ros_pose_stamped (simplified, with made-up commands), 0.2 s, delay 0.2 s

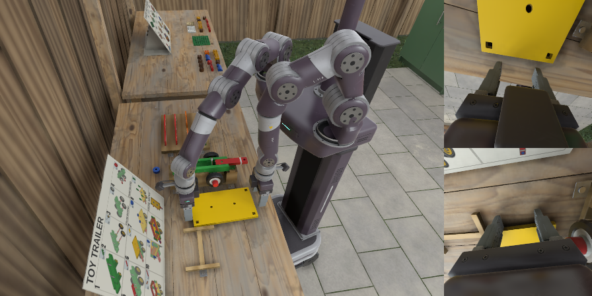R 514 55 777, 2 5 -100, -21 -98 -5, 62. L 243 114 795, 0 0 -100, -21 -98 0, 62. Base. Camera 673 668 1693, -31 -65 -69, -91 41 3
right_pose: {position: {x: 0.5135, y: 0.0546, z: 0.7769}, orientation: {x: -0.994, y: 0.105, z: -0.005, w: 0.026}}
right_gripper: {position: 0.0620}
left_pose: {position: {x: 0.2425, y: 0.1144, z: 0.7951}, orientation: {x: 0.994, y: -0.107, z: 0.002, w: 0.001}}
left_gripper: {position: 0.0619}
base: {forward: 0.0000, left: 0.0000, turn_left: 0.000}

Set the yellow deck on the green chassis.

right_pose: {position: {x: 0.5121, y: 0.0548, z: 0.7771}, orientation: {x: -0.994, y: 0.105, z: -0.005, w: 0.025}}
left_pose: {position: {x: 0.2490, y: 0.1136, z: 0.7751}, orientation: {x: 0.995, y: -0.102, z: 0.007, w: 0.001}}
base: {forward: 0.0001, left: -0.0002, turn_left: 0.000}
